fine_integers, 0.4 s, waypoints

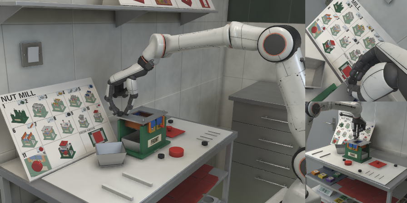R 717 197 172, 4 3 -100, 82 57 5, 21, tips 22 45 176, 34 87 178, 9 87 178, -14 57 94, -30 55 85. Base. Camera -190 907 530, 69 -67 -27, -69 -72 2
71705,19726,17242,14395,27632,724,2055,2185,4512,17649,3390,8713,17802,897,8682,17835,-1388,5719,9385,-3003,5524,8466,0,0,0

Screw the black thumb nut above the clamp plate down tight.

71587,19852,16908,17690,25612,646,0,2364,6545,17046,3160,7588,17470,847,7494,17331,-1388,5719,9085,-2953,5524,8166,8,5,-3
